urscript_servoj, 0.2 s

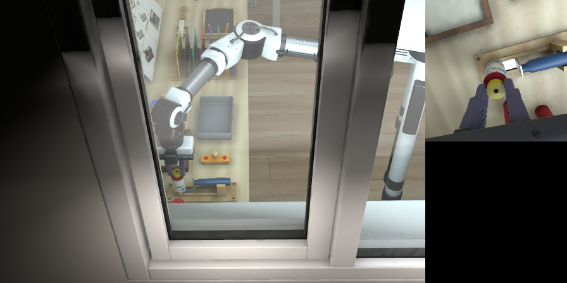R joints -5 101 -94 72 -78 90 153, 702 410 102, -1 0 -100, -97 -25 1, 24. Torso joints 553. Base. Camera 176 1437 1433, 25 -64 -73, -95 -31 -6
servoj([-0.0910, 1.7627, -1.6382, 1.2597, -1.3599, 1.5702, 2.6631])
rq_move(200)
set_torso([0.553])
set_base([0.000, 0.000, 0.0000])

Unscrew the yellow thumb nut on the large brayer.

servoj([-0.0909, 1.7453, -1.6142, 1.2539, -1.3773, 1.5888, 2.1670])
rq_move(254)
set_base([0.000, 0.000, -0.0001])
